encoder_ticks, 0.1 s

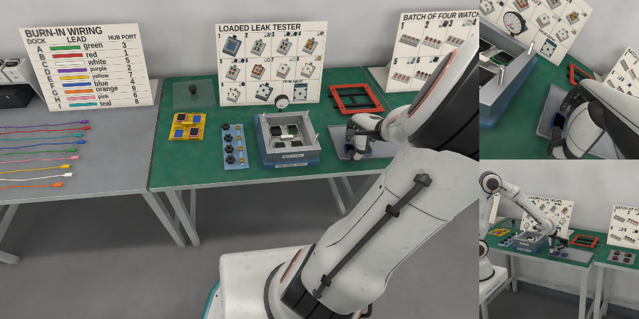R joints 44 12 125 57 25 -94, 501 -298 13, 1 1 -100, 98 -21 1, 26, tips 23 33 154, 23 100 156, 9 62 105, -14 57 94, -30 55 85. Torso joints 416. Base. Head -6 54. Camera 14 147 673, 59 -6 -81, -10 -99 0
2547,2182,3471,2699,2329,981,26,23,33,154,23,100,156,9,62,105,-14,57,94,-30,55,85,416,0,0,2048,1980,2661

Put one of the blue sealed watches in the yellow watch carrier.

2548,2185,3473,2715,2326,965,26,23,33,154,23,100,156,9,61,105,-14,57,94,-30,55,85,416,0,0,2048,1979,2661
